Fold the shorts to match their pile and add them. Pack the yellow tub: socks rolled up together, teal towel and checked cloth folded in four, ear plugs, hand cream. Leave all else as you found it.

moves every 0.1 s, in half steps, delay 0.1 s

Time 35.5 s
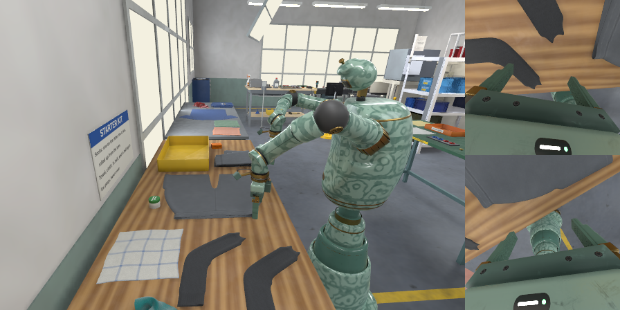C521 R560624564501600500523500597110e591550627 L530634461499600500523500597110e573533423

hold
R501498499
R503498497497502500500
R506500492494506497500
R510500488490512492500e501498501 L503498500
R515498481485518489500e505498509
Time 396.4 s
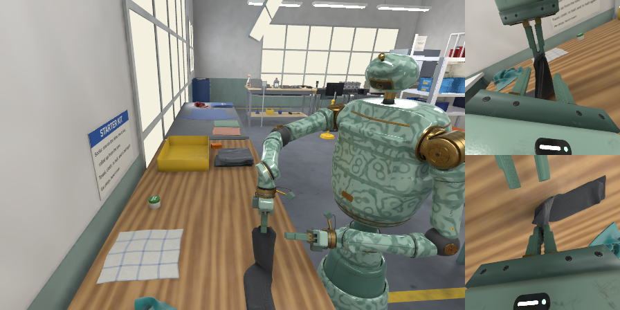C521 R535641436498598481492481402007e556575514 L554644432400503509509558581045e680635421

R501500501483500502500 L487500498
R501498501482500501500 L486500499500500500505
R500496500480500502500 L483498499
R500498500480500502500 L483498499
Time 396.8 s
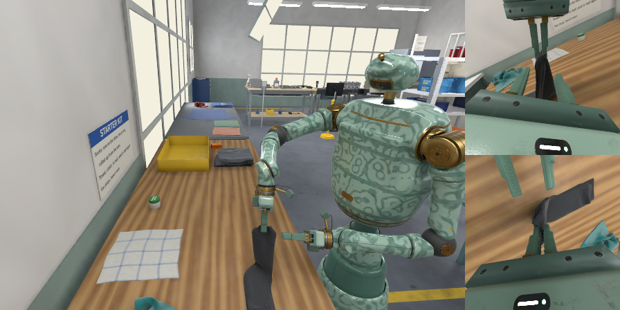C521 R535641436497595469492469405007e554578523 L551643432400503509509558581050e677635420

R501498499483500502500 L480500499
R501498499486500502500 L479500498
R500498500490500501500 L477500499
R500500500494500500500 L476498500500500500505
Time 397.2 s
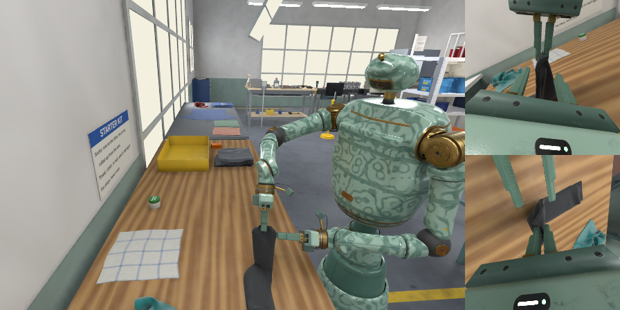C521 R535641436496590457492457410007e554581529 L546644431400503509509558581050e673635420

R500500500494500500500 L474500502
R501500501 L474500502500500500497
R501500501497500500500 L473500503
R500498500496500501500 L471500504
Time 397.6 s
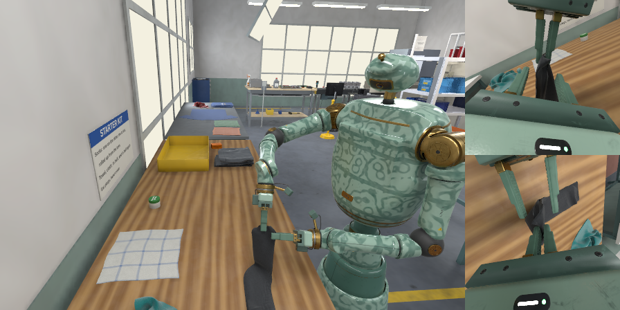C521 R535641436496588453492453412007e554583531 L540644432400503509509558581052e667635420

R500498500 L471500504
R500498500497500500500 L471500504
R500500500497500500500 L471500504
R500500500496500501500 L471502504
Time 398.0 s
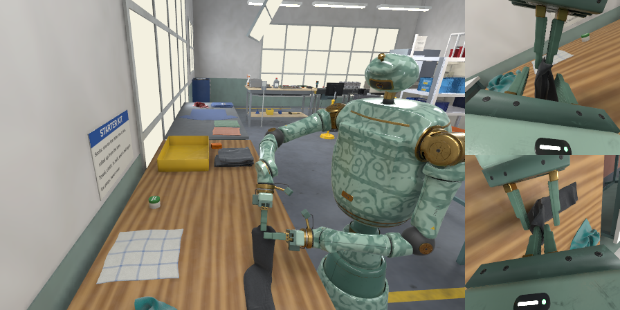C521 R535641436496587451492451413007e554583532 L534644432400502509509558581052e660635421

L473500506
R501498501497500500500 L476500503499500499500
L486500502
hold
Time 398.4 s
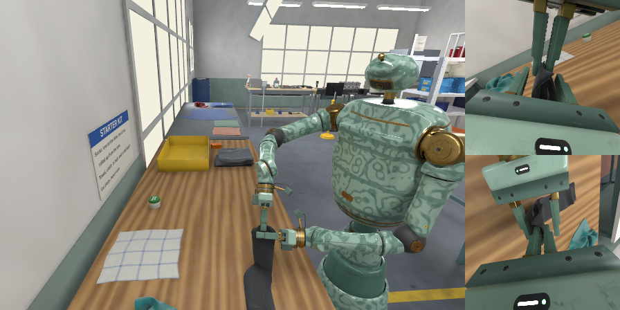C521 R535641436495586449493449414007e554584534 L528644433400503509509558581052e654634422

hold
hold
L500500500500500500470
hold
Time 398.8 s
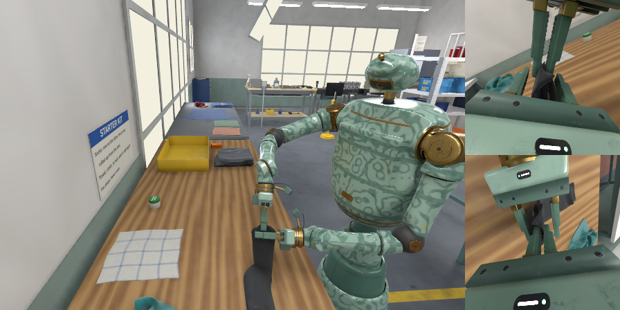C521 R535641436495586449493449414007e554584534 L527644433400503509509558581052e653634422

hold
hold
L501498501500500500478
hold
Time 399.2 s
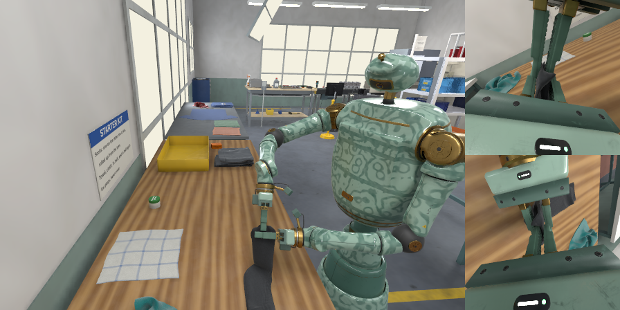C521 R535641436495586449493449414007e554584534 L527644433400503509509558581009e653634422

R502496496
hold
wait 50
R500498500500500500500
hold
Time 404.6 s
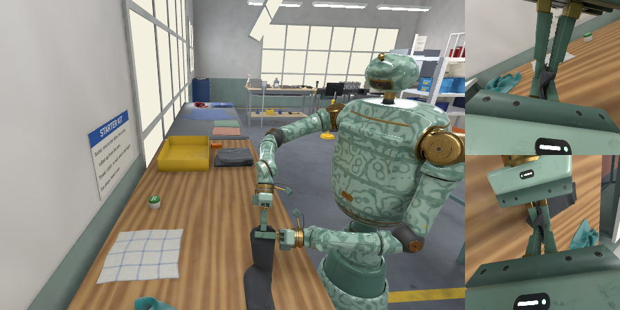C521 R535641436495586450492449414008e554584534 L527644433400503509509558581005e653634422

R501498499
hold
R500498500500500500500
hold
L501500501
hold
R501498499499500501520
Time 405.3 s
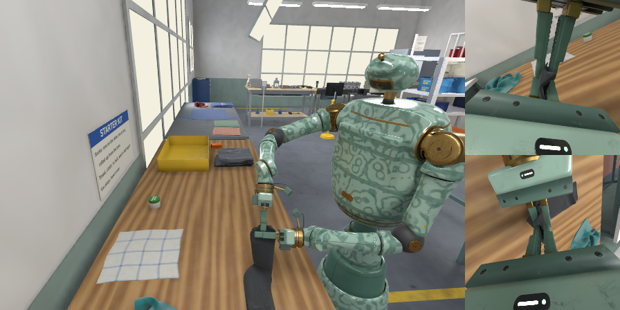C521 R535641437496587451492450414007e554584534 L527644433400503509509558581005e653634422

hold
R500500500500500500500
hold
R501496501500500500511
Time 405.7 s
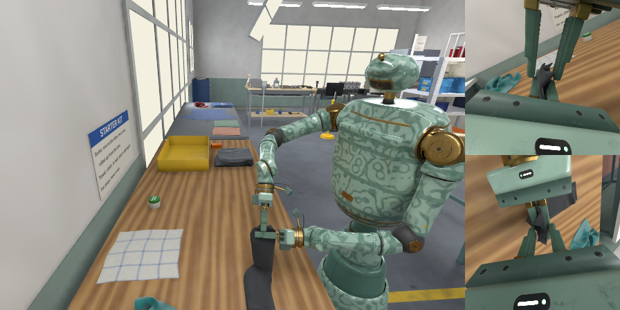C521 R535641436495587450492450414027e554584534 L527644433400503509509558581005e653634422

R503482506497498500500
R502470511496498501522
R499460520
R496452528500500500522
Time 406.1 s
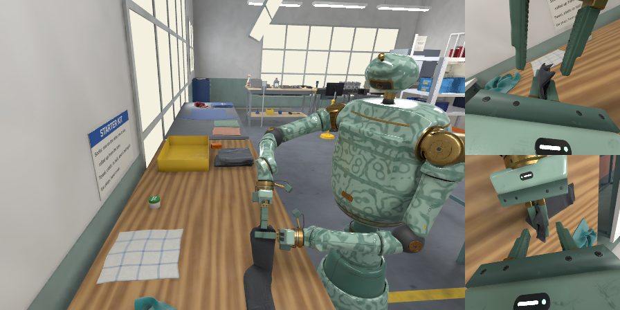C521 R535638438496586449493449415060e553583536 L527644433400503509509558581005e653634422

R490444534
R484442536500500500516
R477444534
R472450531501500499511
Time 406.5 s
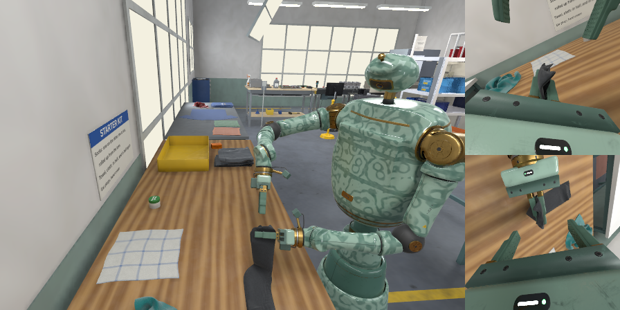C521 R532627444495586448493448415099e551577543 L527644433400503509509558581005e653634422

R470460527
R477470519
R488484511
hold
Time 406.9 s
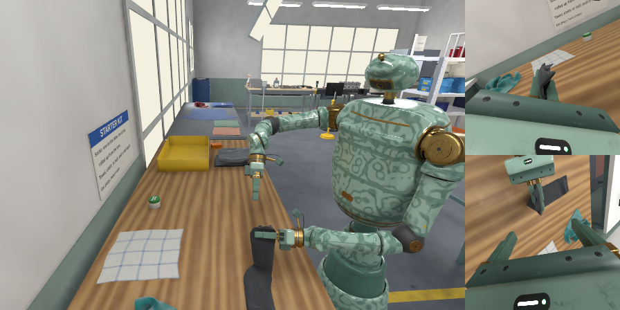C521 R526618450496586449492449414110e550572548 L527644433400503509509558581005e653634422

hold
R500500500
hold
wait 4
L501500501473500503500
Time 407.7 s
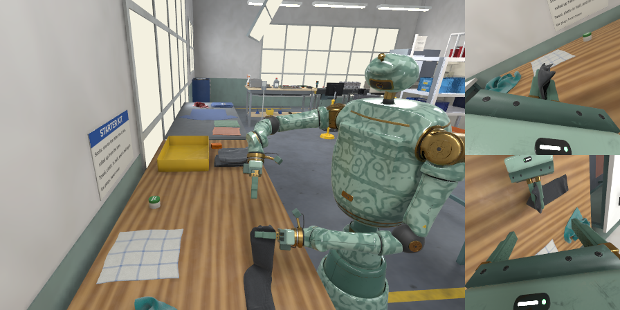C521 R526617451496586449492449414110e550572548 L527644433400503509509558581005e653634422

L500500500449502506500
L500498500439502507500
L501498499436502507500
L503498500436500507500
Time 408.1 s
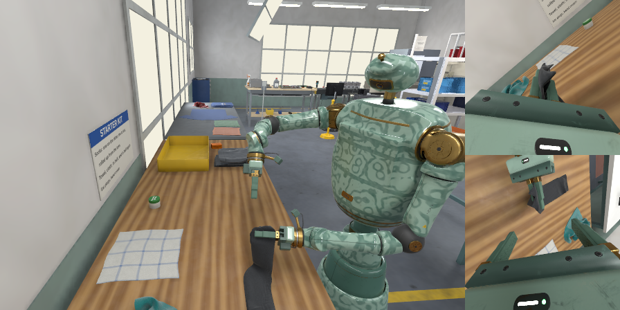C521 R526617451496586449492449414110e550572548 L527644433400503509508580559005e653634422

L501498501439500507500
L500500500439502507500
L500500500437502506500
L500498500437502506500
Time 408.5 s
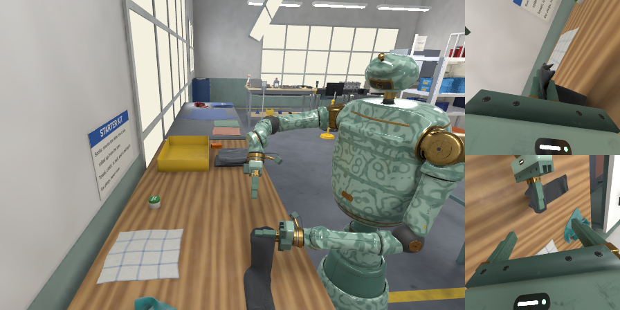C521 R526617451496586449492449414110e550572548 L527644433400503509504599516005e653634422

L501498499436502507500
L503500500436502507500
L501500501439502507500
L500498500439502507500
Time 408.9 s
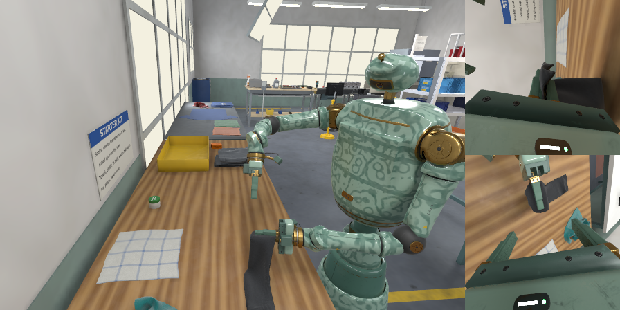C521 R526617451496586449492449414110e550572548 L527644433400503509500595468005e653634421

L500498500439502507500
L501498501437502506500
L501498501436500507500
L501500499437502509500
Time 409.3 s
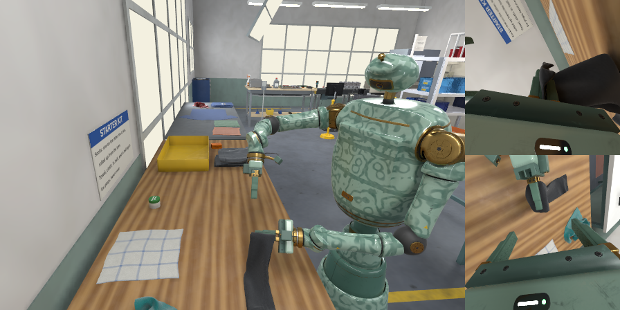C521 R526617451496586449492449414110e550572548 L527644434400504509496569428005e653633418

L501500499439502507500
L501498501437502506500
L500500500437502506500
L501502499437502506500
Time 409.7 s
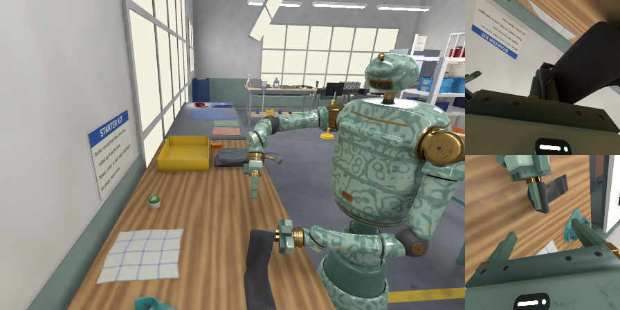C521 R526617451496586449492449414110e550572548 L527644434400503509492528404005e652633415

L501500501437502506500
L501498501439502507500
L501500499442502507500
L501500501463502504500
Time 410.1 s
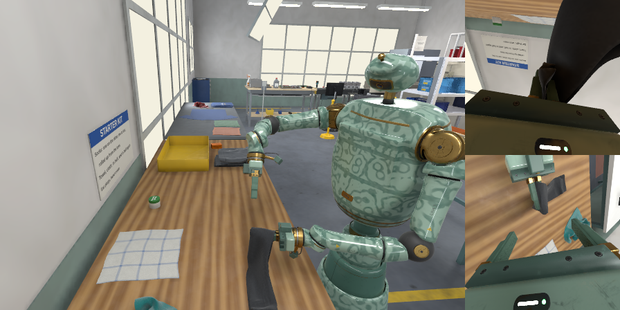C521 R526617451496586449492449414110e550572548 L527644433400503509491481402005e651631409

hold
hold
hold
hold
hold
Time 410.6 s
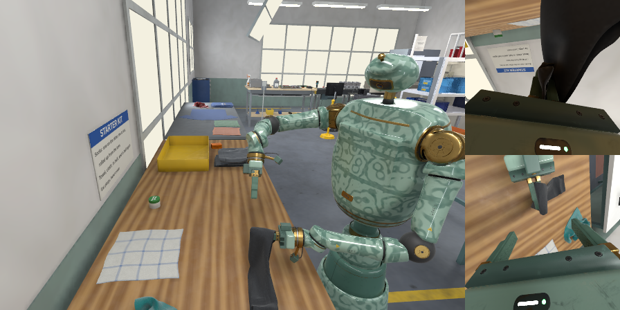C521 R526617451496586449492449414110e550572548 L527644433400503509490466407005e650631408

hold
L500498500499500501500
L500496500494500503500
L501492501487500504500
L501488504480502508500
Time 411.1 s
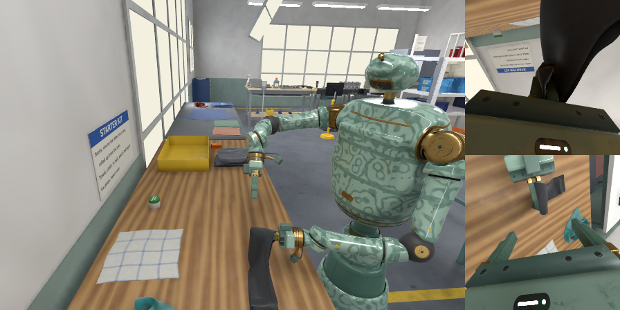C521 R526617451496586449492449414110e550572548 L527644433400502509491463408005e650631408

L500486506471502510500e502504509
L500484506464502511500e502504514
L501482507458502514500e504504513
L502482511451502515500e502504511
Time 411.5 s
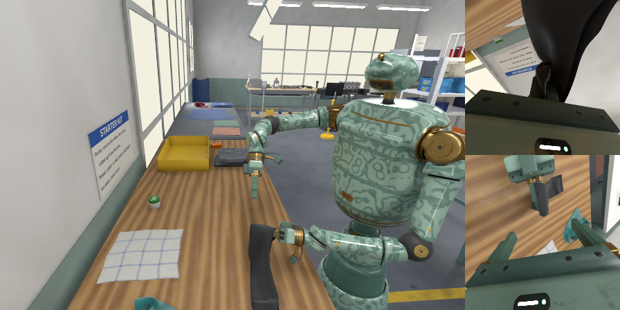C521 R526617451496586449492449414110e550572548 L527641434401498511493442419005e650631410

L502484511444502516500e502504511
L502484511441502516500e502502511
L502490511437502514500e502504514
L502494511433500513500e502504514
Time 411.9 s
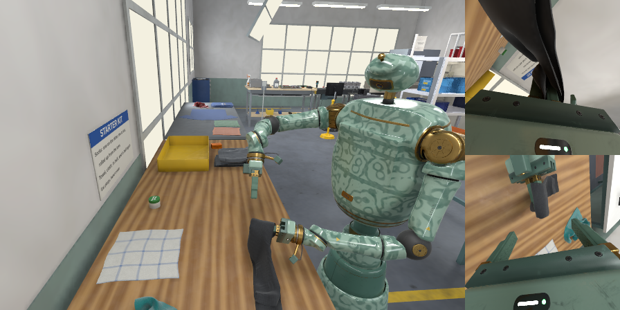C521 R526617451496586449492449414110e550572548 L527638437401492515499413450005e651632413

L501500510430498512500e502504514
L501502507430498512500e504504516
L501508501430496510500
L500510497430494507500
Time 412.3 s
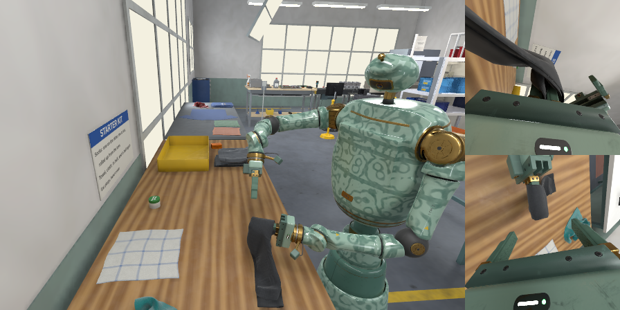C521 R526617451496586449492449414110e550572548 L527639439402493517507400501005e652633416

L499510496432494505500
L500512494437494506500
L500512492442494504500
L499512487446492503500
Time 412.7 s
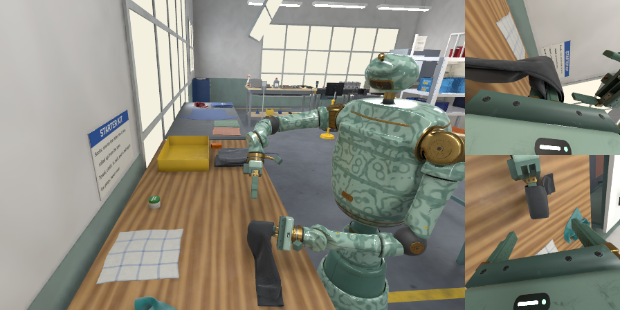C521 R526617451496586449492449414110e550572548 L527641437401498516510413548005e652633419

L499510487452492504500
L501508489459494502500
L502506490467494500500
L502504490476496500500
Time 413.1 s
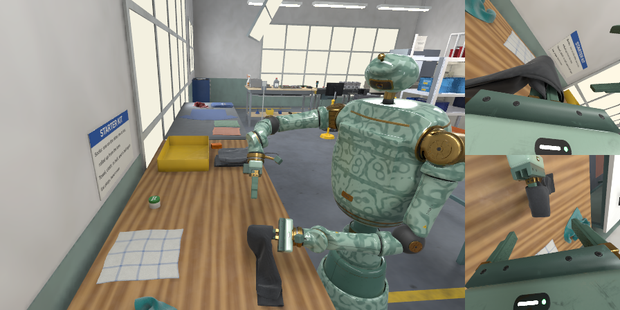C521 R526617451496586449492449414110e550572548 L527644435401501511508435575005e653634421

L502502493483496499500
L500500497492498500500
hold
hold
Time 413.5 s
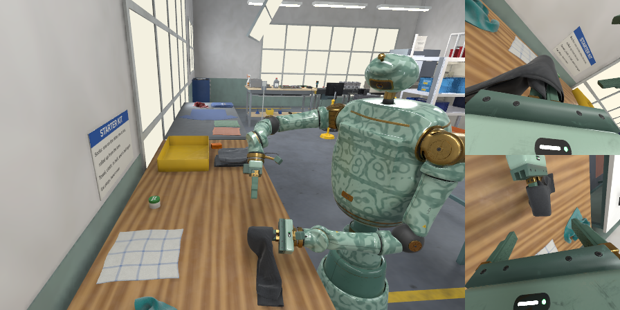C521 R526617451496586449492449414110e550572548 L527644433400503509506443582005e653634423

hold
L506504500489500494500
L508508500479502486500
L510508502478502482500
L508508500478502482500
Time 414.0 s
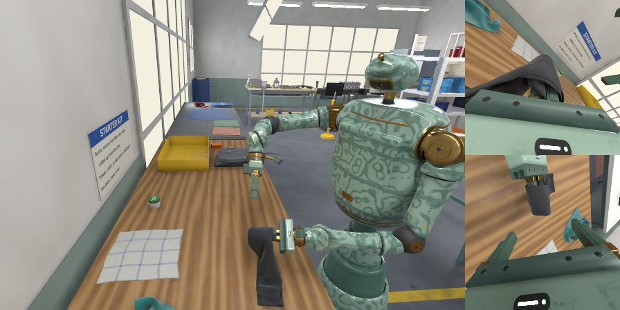C521 R526617451496586449492449414110e550572548 L528645434401508509504449586005e654634421

L508510500478504482500
L508510500478504482500
L510510502478504482500
L510510502478506482500
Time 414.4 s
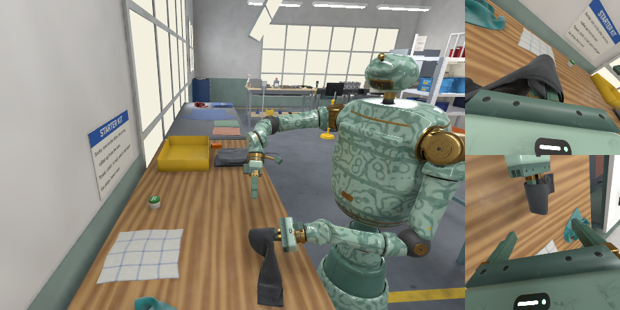C521 R526617451496586449492449414110e550572548 L530647434403523509500463593005e654633416

L510508502478506482500
L510508499477508483500
L506504500472510490500
L503502500469512499500
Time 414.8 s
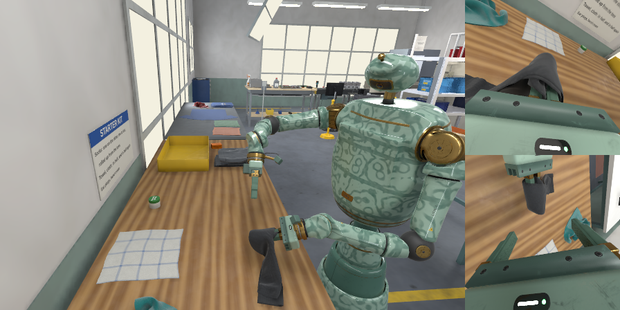C521 R526617451496586449492449414110e550572548 L532649434407537508500479598005e652632411

L501500501467514503500
L503500500467514503500
L503500500467514503500
L500498500466514504500
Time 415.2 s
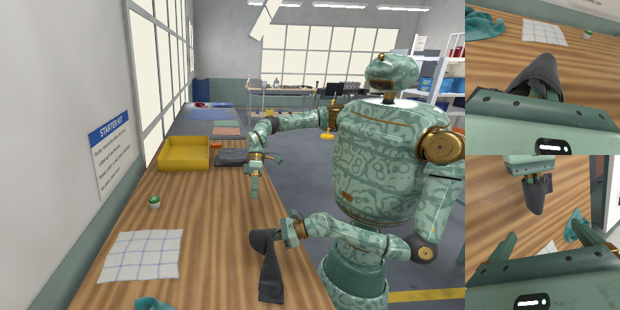C521 R526617451496586449492449414110e550572548 L532650434408539508510502599005e651630406

L500498500466514504500
L501500499467514503500
L503500500467514503500
L501500501466514504500
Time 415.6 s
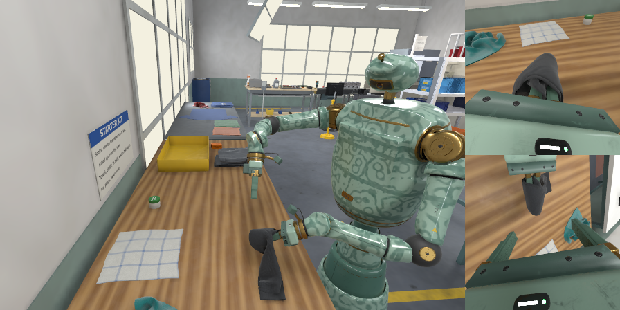C521 R526617451496586449492449414110e550572548 L532650434408539508520527594005e649628401

L503500500466514504500
L503500500467514503500
L503500500467514503500
L500500500467516503500e487482474
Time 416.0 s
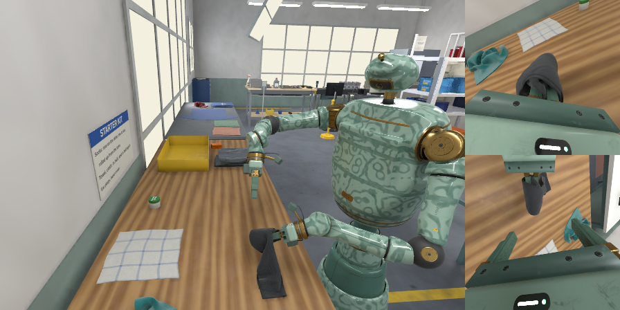C521 R526617451496586449492449414110e550572548 L532650434408539508528550582005e647625397

L500498500467516503500
L501500499466514504500
L503500500466514504500
L503498500467514503500
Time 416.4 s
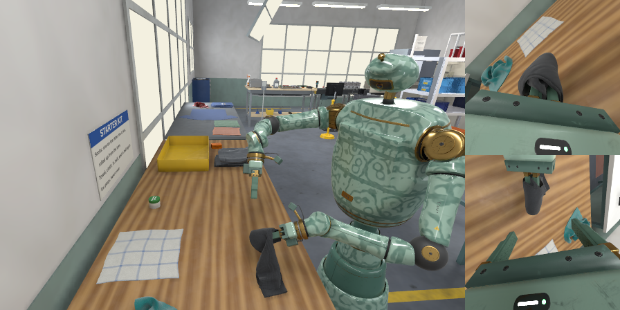C521 R526617450496586449492449414110e550572548 L532650434408539508535569563005e645622393

L503500500467514503500
L501500501467514503500
L500500500467514503500
L501498499466514504500
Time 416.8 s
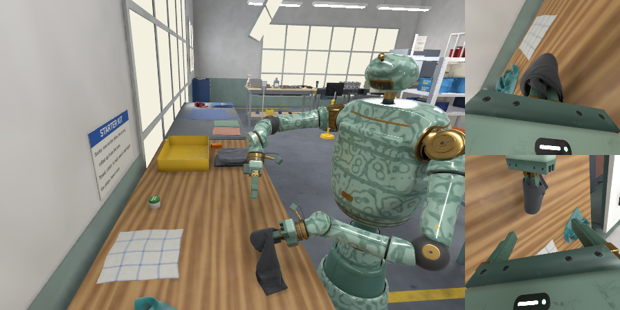C521 R526617451496586449492449414110e550572548 L533650434408539508539583540005e643619389

L503500500466514504500e487480482
L503500500467514503500
L501500499467514503500
L500500500467514503500
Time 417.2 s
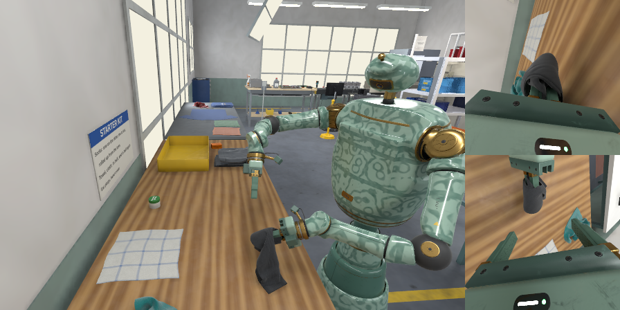C521 R526617451496586449492449414110e550572548 L533650434408539508540591514005e640615386

L501500501467514503500
L503498500469514504500
L503498500481510503500
hold
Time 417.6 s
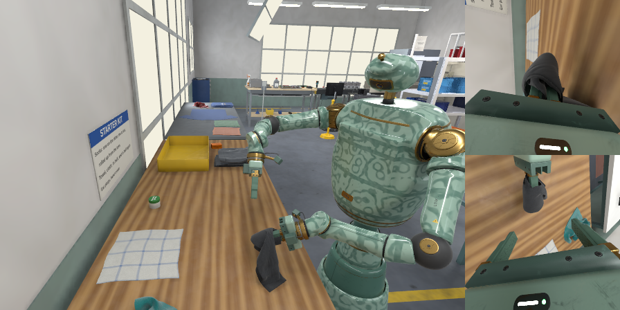C521 R526617451496586449492449414110e550572548 L533650434408539508538592487005e637612384

L500500500
hold
hold
hold
L497494500495502510500
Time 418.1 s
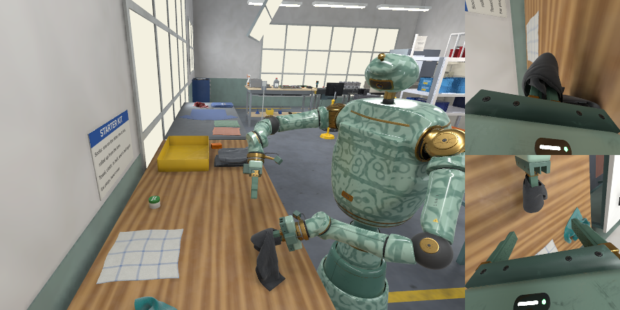C521 R526617451496586449492449414110e550572548 L533650434408539508537592484005e637612383

L493490501491504519500
L493488501489504524500
L493488501490504525500
L493488501490502525500
